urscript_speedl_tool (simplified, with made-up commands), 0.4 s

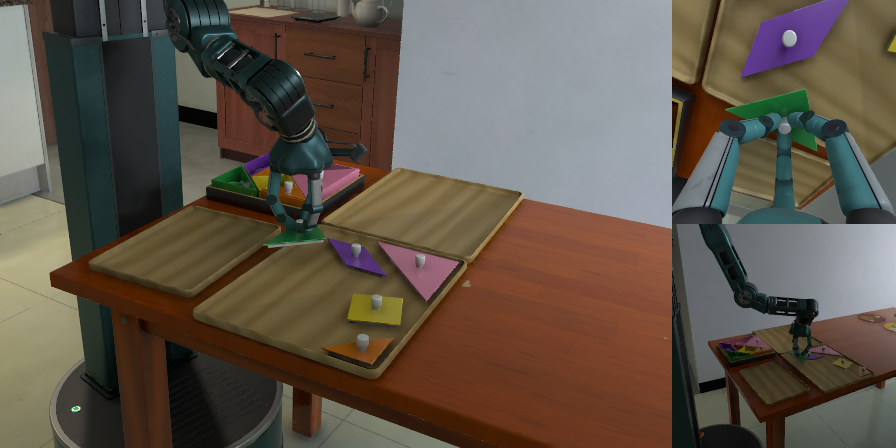R -41 460 1052, 0 100 0, -47 0 -88, 10, tips 0 -13 152, 12 7 152, -12 7 153. Base. Camera 530, 1 40 92, 100 -4 0

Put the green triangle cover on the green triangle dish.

speedl(in_tool([-0.024, -0.041, -0.069, -0.10, 0.27, -0.42]), a=5)
rq_move(255)
set_thumb([0.000, 0.014, -0.006])
set_index([-0.012, -0.007, -0.011])
set_middle([0.013, -0.008, -0.011])
set_base([0.000, 0.000, 0.000])
